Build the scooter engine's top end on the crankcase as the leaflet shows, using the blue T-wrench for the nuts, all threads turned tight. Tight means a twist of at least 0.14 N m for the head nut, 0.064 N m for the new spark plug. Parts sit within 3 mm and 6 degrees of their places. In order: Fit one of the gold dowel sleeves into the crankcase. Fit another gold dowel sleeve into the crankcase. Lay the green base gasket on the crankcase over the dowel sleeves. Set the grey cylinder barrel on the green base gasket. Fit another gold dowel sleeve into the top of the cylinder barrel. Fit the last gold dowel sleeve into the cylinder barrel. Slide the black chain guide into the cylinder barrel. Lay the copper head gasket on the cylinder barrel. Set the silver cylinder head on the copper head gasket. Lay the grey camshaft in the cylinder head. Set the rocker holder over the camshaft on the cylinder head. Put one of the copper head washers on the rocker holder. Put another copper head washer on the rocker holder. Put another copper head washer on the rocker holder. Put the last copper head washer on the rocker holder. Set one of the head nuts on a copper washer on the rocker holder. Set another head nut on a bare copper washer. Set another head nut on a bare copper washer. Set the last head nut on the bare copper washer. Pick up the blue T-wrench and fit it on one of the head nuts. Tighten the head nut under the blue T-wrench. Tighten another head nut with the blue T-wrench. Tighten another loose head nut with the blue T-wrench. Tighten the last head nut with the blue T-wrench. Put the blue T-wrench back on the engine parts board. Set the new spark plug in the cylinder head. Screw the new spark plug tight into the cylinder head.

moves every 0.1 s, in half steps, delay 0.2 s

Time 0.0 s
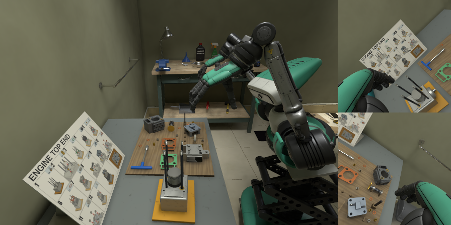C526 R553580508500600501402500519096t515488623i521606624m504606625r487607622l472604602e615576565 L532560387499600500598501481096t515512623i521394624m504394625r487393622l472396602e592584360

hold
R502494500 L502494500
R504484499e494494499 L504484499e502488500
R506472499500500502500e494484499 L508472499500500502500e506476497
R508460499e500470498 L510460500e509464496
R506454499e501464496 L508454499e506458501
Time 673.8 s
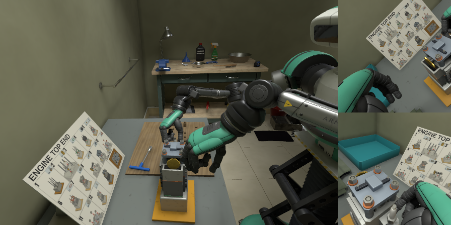C526 R502611403522588459411501454005t515532625i515562625m507544574r490540566l478539559e580589482 L518581345501600500598499478024t515472624i524434625m506433625r490460566l479461559e603546282

R506502501500540500500t502519493i503483494m500500497r500500497l501500497e519528513
R509502502500580498500t503526490i504476490m500500497e530552509
R513502502502602498500t503524491i504478491m500500497r500500497l501500497e526550495
R512502498502608500500t504521492m500500497r500500497
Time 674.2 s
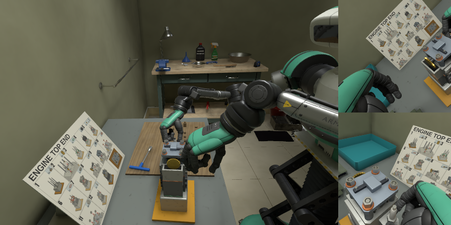C526 R503611403511588454402501479001t514535623i518560625m507544571r490540563l479539557e583595483 L518581345501600500598499478024t515472624i524434625m506433625r490460566l479461559e603546282

R509500494500604502500t504517493i496480491m500500497l500500498
R506498491500596502500t505512496i492482492r500500498l500500498
R503500495500566502500t504504499i497492497m500500501r499500500l501500500
R502500500500530500500t501500500i505499500r500500501l500500501
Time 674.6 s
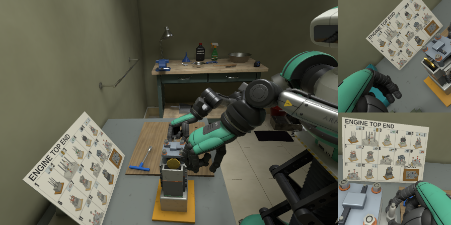C526 R503610403476588460415501552000t512537623i521560625m507544568r491540560l479540554e583600474 L518581345501600500598499478024t515472624i524434625m506433625r490460566l479461559e603546282

R500500500500506500500t501500500i505500500
R498500500502492500500t501500500i503501500r500500501l500500501
R496502501502460500500t501499500i503502500e507494537
R493500503500426500500t501495500i500505500m500500501r500500501l501500501
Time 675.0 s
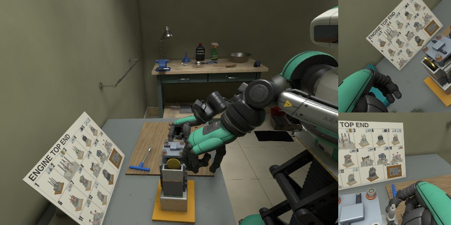C526 R504610403472588463421500561002t512535623i527561626m507544569r491540561l479540555e582600471 L518581345501600500598499478024t515472624i524434625m506433625r490460566l479461559e603546282

R491498506498408500500t502492500i494506500m500500503r500500502l500500502
R491498506498400500500t502495501i492503500m500500503
R492496501498404502500i493500500m500500503r500500502l500500502
R492494500496414503500t501501501i493502500m500500502r500500503l500500502
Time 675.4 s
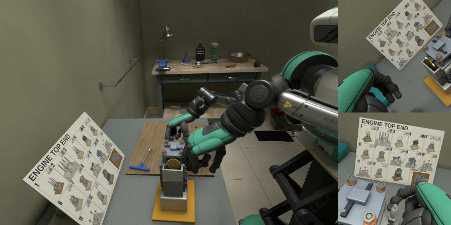C526 R503611403500589454400502503011t514528624i522566626m507544572r490540563l479539557e584597482 L518581345501600500598499478024t515472624i524434625m506433625r490460566l479461559e603546281

R493494497496440501500t501505501i495497500
R496496499498472500500t500505500i497496500
R500498502498496500500i499494500
R502498502498510500500t500506498i500495498
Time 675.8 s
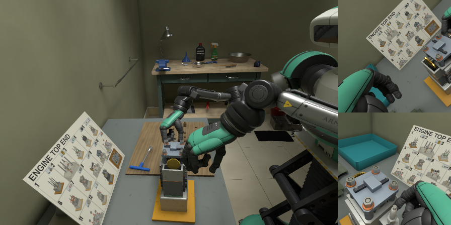C526 R502611403520588458409501460008t515531625i515564626m507544574r490540566l479539559e581593480 L518581345501600500598499478024t515472624i524434625m506433625r490460566l479461559e603546282

R504500501500540500500t501512496i502490496m500500497r500500497l500500498
R508502500502572500500t501512496i502489496l501500497
R510500500502592500500t502515495i502486495m500500497r500500497
R510500500500598500500t503523491i504477491m500500497r500500497l501501498
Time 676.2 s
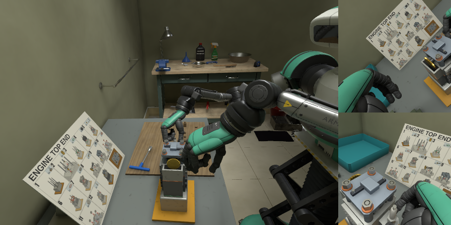C526 R503611403507588454401501487004t515533624i516562625m507544572r491540564l479539557e584596483 L518581345501600500598499478024t515472624i524434625m506433625r490460566l479461559e603546282

R510500498500596500500t503527489i505473488m500500497l500500498
R507500497500588500500t503523491i503477490r500500498l500500498
R506500497502560500500t501509497i500490497m500500501r499500500l500499500
R504500499502528498500t501499500i500501500m500500502r500500502l500500501e489492476
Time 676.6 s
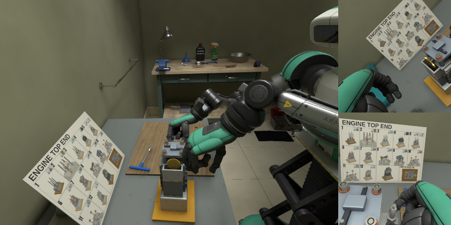C526 R503611403478588458412500547002t514535623i517561625m507544568r491540561l479540555e584599478 L518581345501600500598499478024t515472624i524434625m506433625r490460566l479461559e603546282

R502500502502504498500t502498500i501502500
R500500502500490500500t502497500i500502500
R496500503500460500500t501497500i500502500
R493500503500426500500t500497500i500503500
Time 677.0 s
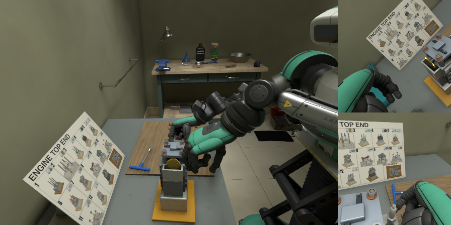C526 R503610403471588463422500562006t515533624i516564625m507544570r491540563l479540556e582599471 L518581345501600500598499478024t515472624i524434625m506433625r490460566l479461559e603546282

R493498503500406500500t500497500l500500501
R493496503498400500500t500498501i499500500m499500504r499500503l500499504
R490494502496404501500t500503500i499497500
R490494502496412503500t500500501i499501500
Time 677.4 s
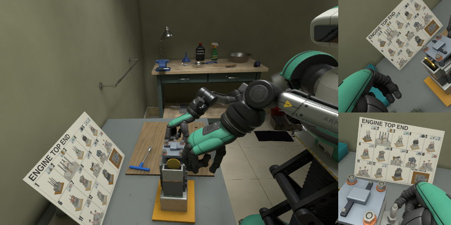C526 R503611403500589454400502503011t515529624i516566625m507544571r490540564l479539557e584597482 L518581345501600500598499478024t515472624i524434625m506433625r490460566l479461559e603546282

R494494499496440503500t500504500i500496500m500500501
R498494498498472502500
R500498500498496500500
R502500502498510500500t500504499i500497499
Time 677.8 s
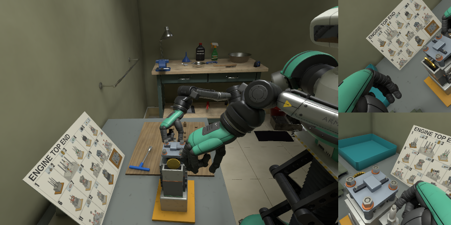C526 R502611403520588458409501459006t515532624i516563625m506544574r490540566l478539560e581593481 L518581345501600500598499478024t515472624i524434625m506433625r490460566l479461559e603546282

R504500501500540500500t502514495i502487495m500500498r500501498l501501498
R508500500502572498500t503523491i504478491m500500497r500500497
R510502500502592498500t503527488i504474488m500500497l501500497
R510500498500600500500t504528487i504471486m500500497r500500497l501500498
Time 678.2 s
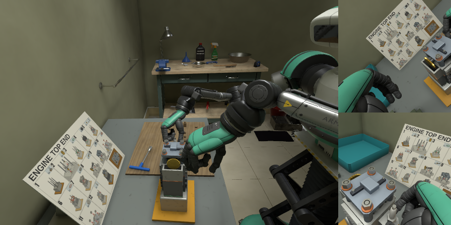C526 R503611403507588454401501487002t515535623i517561624m506544572r490540564l479540558e584595484 L518581345501600500598499478024t515472624i524434625m506433625r490460566l479461559e603546282

R509500496500596502500t505529486i503469484m500500497r500500497l501500498
R507500497502586500500t506525489i502472486l500500498e478506437
R504500499502560500500t503511497i501488496m500500501r500500501l500500499e480498451
R502500500502528500500t501500500i502500500l500500501
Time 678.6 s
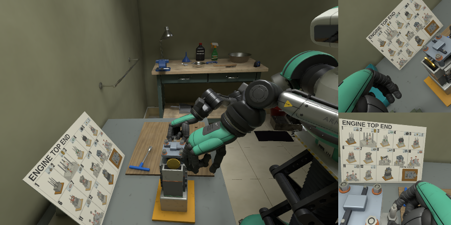C526 R503610402475588460415501553000t512537623i517561625m506544569r490540561l479540555e582598475 L518581344501600500598499478024t515472624i524434625m506433625r490460566l479461559e603546281

R502500502502504498500t500499500i502501500
R500500502500490498500t500499500i501502500
R496500503500462500500t500498500i501501500
R493500503500426500500i501502500
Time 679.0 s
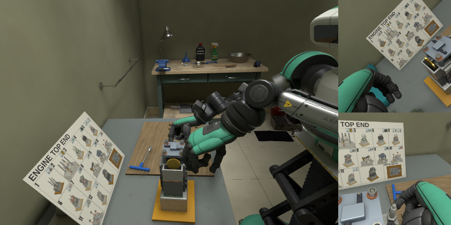C526 R503610403472588463421501561004t513534623i519563625m506544570r490540563l479540556e581598472 L518581345501600500598499478024t515472624i524434625m506433625r490460566l479461559e603546282

R493500505500406500500t500498499i501501500
R493498505498400500500t500502499i500498499e507474548
R490494502496404503500i500496500
R490492500496414503500t500501500i499497500m500500501l500500501
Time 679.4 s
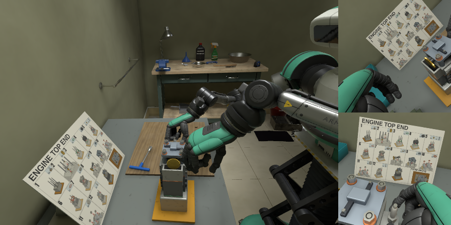C526 R503611403500589454400502503006t513533622i520564625m506544570r490540563l479540556e584596483 L518581345501600500598499478024t515472624i524434625m506433625r490460566l479461559e603546282

R493494497496442503500t503499501i496502500m500500504r500500503l500500503
Rt503506499i497495498m500500501r500501501l500500501
Rt502495501i497503500m500500502r500500503l500500502
Rt501495502
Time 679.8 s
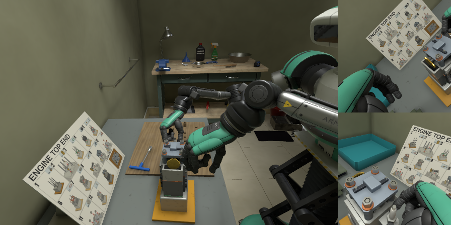C526 R502611403519588457408501461005t514533623i517562624m506544573r490540564l478539558e581592482 L518581345501600500598499478024t515472624i524434625m506433625r490460566l479461559e603546282

R502498500500498500500t501499501i499501501
R500500498500488500500t502518495i502484495m500500499r500501498l501500499
R498500498500476500500t500502500i500501500m500500501r500501500l501500500
R498500500500484500500t500504499i500497499m500500501
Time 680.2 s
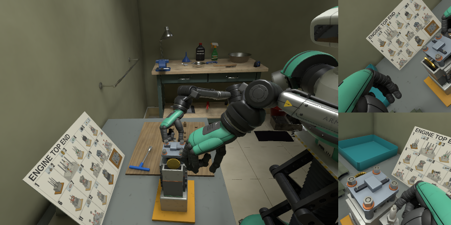C526 R503611403520588457409500458003t515534624i516561625m506544573r490540566l478539559e581591481 L518581345501600500598499478024t515472624i524434625m506433625r490460566l479461559e603546282

R500500500500504500500t501518493i503483494m500500498r500500499l500500499
R504502501500540500500t504532485i506470486r500500497l500500497e517524515
R509502502502576500500t504534483i506469484m500500497e528540517
R511502502502598498500t504532484i506471485m500500497r500500497l501501498e523538504
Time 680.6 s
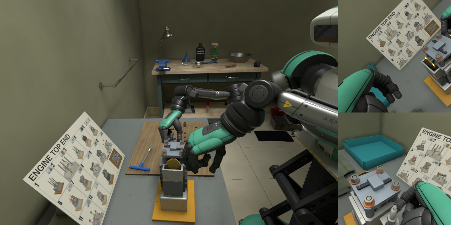C526 R502611403521588458410501457002t516534623i516560624m506544573r490541565l479539558e580591480 L518581345501600500598499478024t515472624i524434625m506433625r490460566l479461559e603546282

R512504500502606498500t504530486i506472486m500500497r500500497l501501498
R510502498500606500500t503528487i505473487m500500497l500501498
R509502496500598500500t502523490i504477490r500500498
R508502499502570500500t501511496i502489496m500500499r500500499
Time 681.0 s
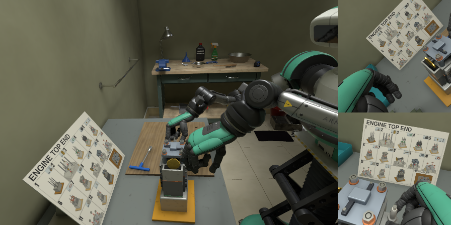C526 R503610403484588456407501536001t516535623i516560624m506544569r490541561l479541555e584599478 L518581345501600500598499478024t515472624i524434625m506433625r490460566l479461559e603546281

R504502499502534500500t501500500i498500500m500500502r500500501l500500501
R502502500502508500500t501499500i498501500m500500502
R500502502502492500500t500499500i499501500
R498502502500464498500t500498500i499501500
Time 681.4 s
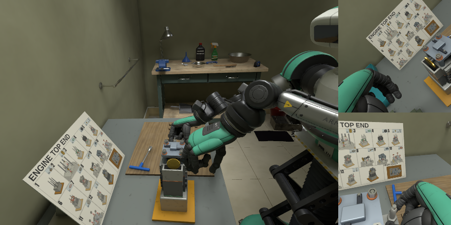C526 R503610403470588464423500564003t516534623i517562625m506544569r490541561l478541555e582600470 L518581345501600500598499478024t515472624i524434625m506433625r490460566l479461559e603546282

R494500503500430498500t500496500i499503500e514492561
R493498505500408500500i499503499
R491496506498400500500t500501500i500499499
R490494502496402503500t500499500i500499500m500500502r500500502l500500501
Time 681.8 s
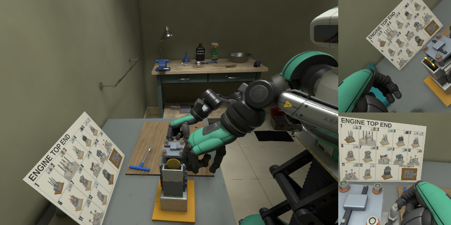C526 R503611403490589456403501524009t516531623i516565625m506544570r490541561l478541555e584599480 L518581345501600500598499478024t515472624i524434625m506433625r490460566l479461559e603547282

R490492500496412503500t499498501i499503501m500500505r500500505l501498505
R494494499496438503500t499502501i499499501
R498496498496470503500t499503501
R500498500498494500500i501496500
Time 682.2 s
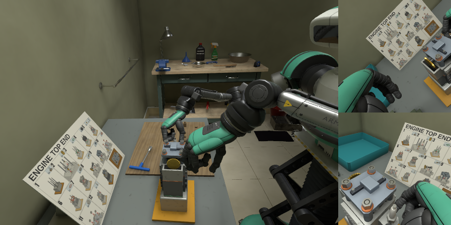C526 R502611403518588457407501463010t515530624i515566625m507544574r490540566l479539559e582594481 L518581345501600500598499478024t515472624i524434625m506433625r490460566l479461559e603546282

R502496500500508500500t500501500i500499500
R504498501500536500500t501509497i501491497m500500499r500500498l500501499
R506502501500570498500t502519493i503482494m500500497r500500497l500500497
R510502500502590498500t503525490i504477491
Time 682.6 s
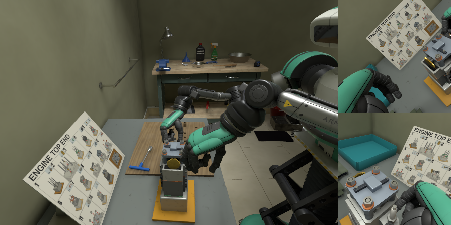C526 R503611403514588455404501471004t515533624i515562625m507544574r490541566l479539560e583594482 L518581345501600500598499478024t515472624i524434625m506433625r490460566l479461559e603546282

R510502498502598500500t503526489i504476490m500500497r500500497l501500497
R509502496500596500500t503524490m500500497r500500497
R507502497500590500500t503521492i503479492
R505500495502564500500t502509497i499489496m500499500r499500500
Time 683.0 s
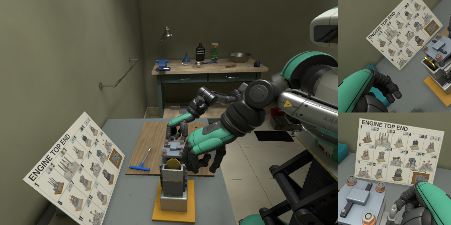C526 R503611403483588456408501538001t514536623i519561625m507544570r490540562l479539556e584599478 L518581345501600500598499478024t515472624i524434625m506433625r490460566l479461559e603546282

R502500498502530500500t501499500i498500500m500500502r500500502l500500501
R500502500502506500500t501498500i499501500
R500502502502492500500t501499500i499501500
R498500502502464498500t500498500i499502500e507492535
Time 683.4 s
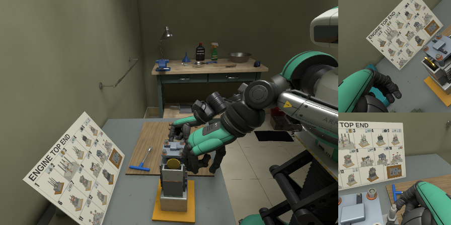C526 R503610403470588463423500563004t515534624i517562625m507544571r490540563l479539556e582600471 L518581345501600500598499478024t515472624i524434625m506433625r490460566l479461559e603546282

R494500503500430498500t500497500i500503499
R491498504498408500500t500497500i500503499
R491498504498400500500i499500500l500500501
R491494504498402502500t500498500m500500502r500500502l500500502
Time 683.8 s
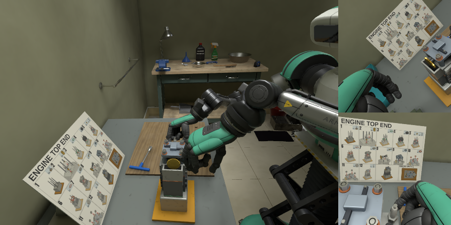C526 R503611403490589455403501524008t515531624i516565625m507544571r491540563l479539557e584598480 L518581345501600500598499478024t515472624i524434625m506433625r490460566l479461559e603546282

R490494502496412503500t500499501i499502501m500500503r499500503l500500503
R494494499496438503500t500503501i500497501
R498494498496470503500i500496500r500500501
R500498500498494500500i500494500
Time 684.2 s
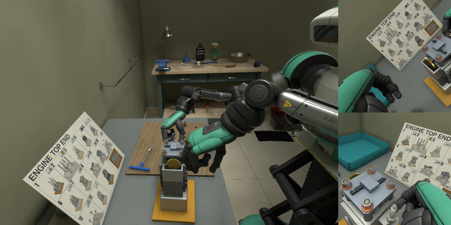C526 R502611403518588457407501463010t515530624i515566626m507544574r490540566l479539560e582593481 L518581345501600500598499478024t515472624i524434625m506433625r490460566l479461559e603546282

R502500502500506500500t501505498i501494498l500500499
R504500501500536500500t500501500i500499500l501500500
R506502501502570498500t500501500i500498500l501500500
R510502500502590498500t500502499i500497499
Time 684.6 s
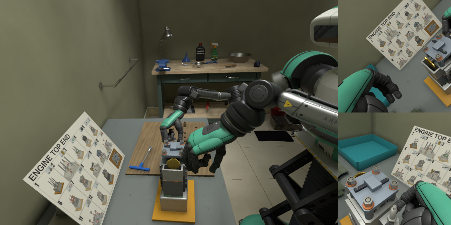C526 R503611403514588455404501470005t515533624i516561625m507544574r490540566l479539559e583594483 L518581345501600500598499478024t515472624i524434625m506433625r490460566l479461559e603546282

R512502498500598500500t501509497i501491497m500500498r500500498l500500498
R509500496500598500500t501510497i502489496m500500497r500500497
R507500495502590500500t501508498
R507500497502562500500t500503499i500496499m500499500r500500501e482498448
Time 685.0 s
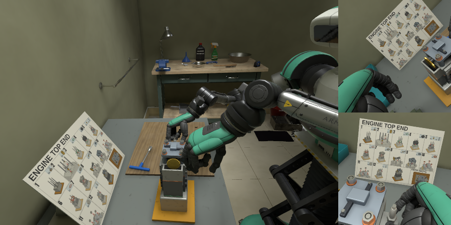C526 R503611403483588456408501538003t515534624i515561625m507544572r490540564l479539558e584598479 L518581345501600500598499478024t515472624i524434625m506433625r490460566l479461559e603546282

R504500497502530500500t500499500i499501500m500500502r500500502l500500502
R502500500502506500500i499502500
R502500502502494500500t500498500i500502500
R498500502500464500500t500497500i500502500
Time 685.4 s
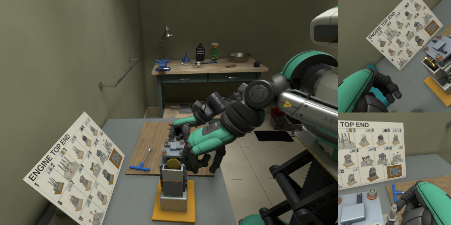C526 R503611403471588463422500563005t515533624i515563626m507544573r490540565l479539559e581598472 L518581345501600500598499478024t515472624i524434625m506433625r490460566l479461559e603546282

R494498503500430500500t500496500i500504500
R493498505500408500500t500495500i500504500
R491498504498400500500t500499500i500501500
R490494502498402500500i500498500
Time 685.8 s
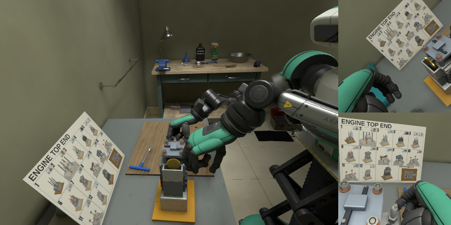C526 R503611402485589457405500533010t515530624i515566625m507544574r490540565l479539559e583598478 L518581345501600500598499478024t515472624i524434625m506433625r490460566l479461559e603546282

R490494500496412501500t500500501
R492494500496440503500
R498496500496474503500m499499501r500500501
hold
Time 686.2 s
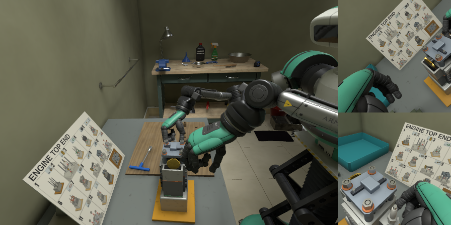C526 R502611403517588456406501467011t515528624i515565626m507544574r490540565l479539560e582593483 L518581345501600500598499478024t515472624i524434625m506433625r490460566l479461559e603546282

R500498502
R500498500500500500500
Rt501503500i500499500
R498500498500486500500t501503499
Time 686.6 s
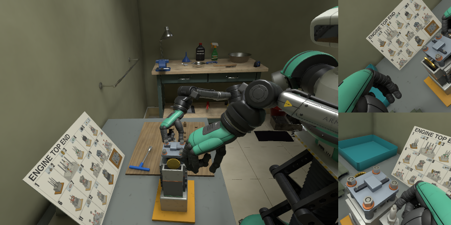C526 R503611403519588457408500461011t515528625i515565625m506543575r490540566l479539560e582592482 L518581345501600500598499478024t515472624i524434625m506433625r490460566l479461559e603546282

R498500498500466500500t501514496i501487496m500500498r500500498l500500499
R498498500500472500500t500503500i500497500m500501500r499500500l501500500
R500498500500496500500t500507498i501493498m500500499r500500499
R504500501502536500500t502521492i504480492m500500497r500500498l500500498e519528513
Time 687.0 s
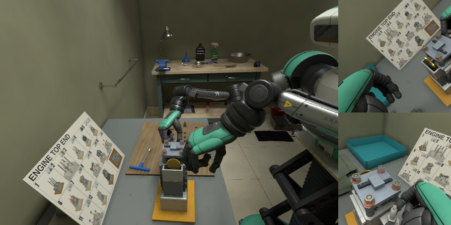C526 R502611403526588460415501447004t515533624i516561625m506543573r490540565l479539559e579590479 L518581345501600500598499478024t515472624i524434625m506433625r490460566l479461559e603546282

R509502502502576500500t504531485i506471485r500500497e535556512
R511502502500600500500t503527488i504475488m500500497r500500497l500500497e535556503
R510502500500610500500t503525490m500500497r500500497l501501497e519540484
R510502498500608500500t503523490i504476489m500500497r500500497
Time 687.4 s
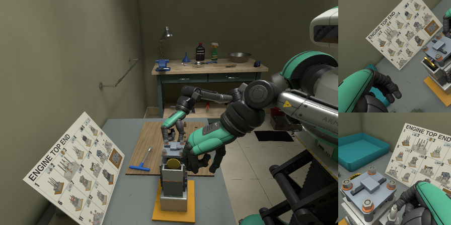C526 R503611403505588454400501491001t515535623i516560624m506543571r490540563l479539557e585599480 L518581345501600500598499478024t515472624i524434625m506433625r490460566l479461559e603546282

R510502498500602500500t503521491i504478491m500500497r500500497l501501498
R507502497502578500500t501511496i501489496m500500499r500500499e481496445
R504500497502544500500t500499500i497499499m500500502r500500502l500499501e484488468
R500500500502514500500i495501500r500500502l500499502
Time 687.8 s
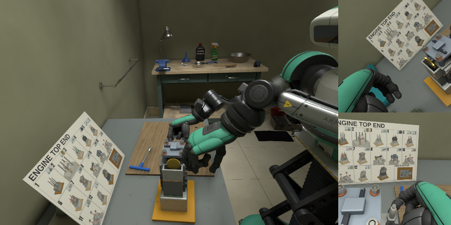C526 R504611403473588461419501558001t514536623i522560625m506544567r490540560l479540554e584602470 L518581345501600500598499478024t515472624i524434625m506433625r490460566l479461559e603546282

R500500502500496500500t501498500i499501499
R498500502500470500500t500498500i499501500
R495500505500436500500t500497500i499502500
R493498505500412500500t500494500i498505500m500500502r500500502l500500501
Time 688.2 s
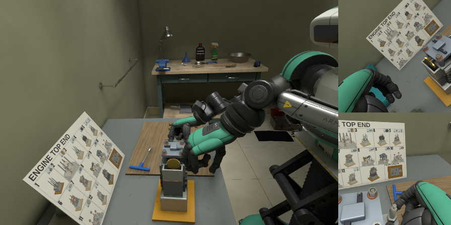C526 R503611403474588461417500556005t515533623i517563625m506544569r490540562l479539556e583602471 L518581345501600500598499478024t515472624i524434625m506433625r490460566l479461559e603546282

R493498503498402500500t500494501l500500502
R490496502498402500500t500498501i499500500m500500502r500500502
R490494500498408502500m500500502r500500502l500500502
R494492499496432503500t500505500m500500503r500500502l500500502
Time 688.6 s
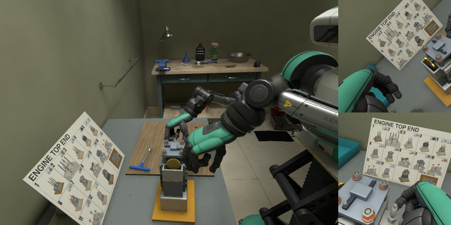C526 R503612403506589455400502491013t515527624i515567625m506543571r491540564l479539558e584598481 L518581345501600500598499478024t515472624i524434625m506433625r490460566l479461559e603546282

R498494498496464501500t500505500i500497500
R500496500498490500500t500504500i500497500
R500500502498504500500t500503500i500497500
R502502502500528500500t500502500i500496500
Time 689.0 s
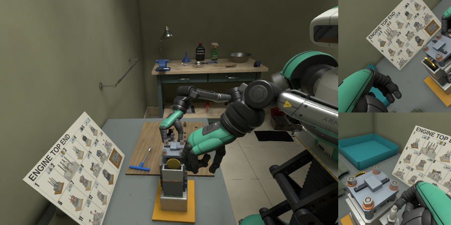C526 R502611403520588457408501460007t515532624i516564625m506543574r491540566l479539559e582595479 L518581345501600500598499478024t515472624i524434625m506433625r490460566l479461559e603546282

R506502501502564500500t501507498i501493498m500500499l500500499
R510502500502588500500t502519493i503483493m500500497r500500498l500500497
R512502498500598500500t503526489i504476489r500500497l501500497
R509500496500598500500t502523490i504478490m500500497
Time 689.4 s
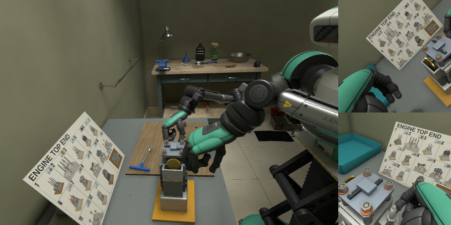C526 R503611403501589454400501499003t516534624i516561625m506544573r491540565l478539558e585598482 L518581345501600500598499478024t515472624i524434625m506433625r490460566l479461559e603546282

R507498495500592500500t503526489i502474488m500500497r500500497l501501498e483506440
R505498493500570500500t502513496i496485494m500500499r500500499l500500499
R501498496502536500500t502499501i499499500m500500502r500500501l500500501
R502500500t501499500i502501500m500500502
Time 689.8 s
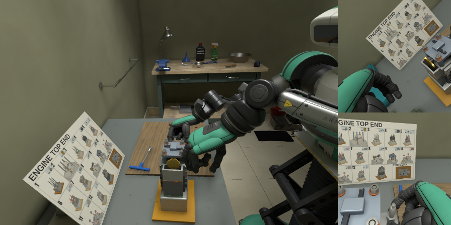C526 R503611403472588461420501560001t514536623i517561625m506544569r491540562l479540555e583601471 L518581345501600500598499478024t515472624i524434625m506433625r490460566l479461559e603546282

R500500502502496500500t502498500i501501500l500500501
R498500502500470500500t501498500i500502500
R494500503500436500500t501498500
R493500503500410500500
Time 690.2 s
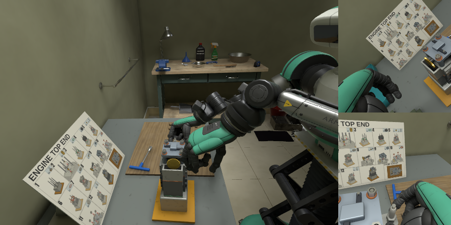C526 R503611403474588461417501556005t515533624i519563625m506544571r491540563l479540557e583601472 L518581345501600500598499478024t515472624i524434625m506433625r490460566l479461559e603546282

R491498504500400500500t500496500i500501500m500500501r500500501l500500501
R491494504498402502500t500498500i498499500m500500502r500500502
R490492502496410503500i497500500l500500502
R494494499496432503500t500503501i497498500m500500502r499500502l500499502
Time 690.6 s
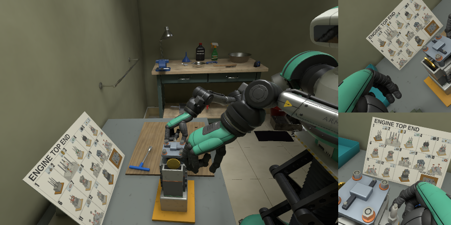C526 R503611403506589455400502491009t515530624i519564625m506543572r491540564l479540557e584597481 L518581345501600500598499478024t515472624i524434625m506433625r490460566l479461559e603546281

R496496499496462501500i498497500
R500498500498488500500t500503500i499496500
R502498500498504500500t500508498i500492498m500500499r500501499l500500499
R504498501500530500500t501516494i502485494m500500497r500500497l501501498
